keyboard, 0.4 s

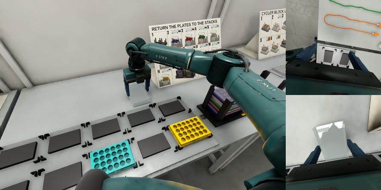R -24 416 476, 0 100 0, 93 0 37, 85. L -495 279 30, -1 100 -2, -31 2 95, 104. Base. Head -18 43. Camera 443, 0 68 73, 100 0 0

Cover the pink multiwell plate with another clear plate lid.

R> d19 r58 s1 e7 x9
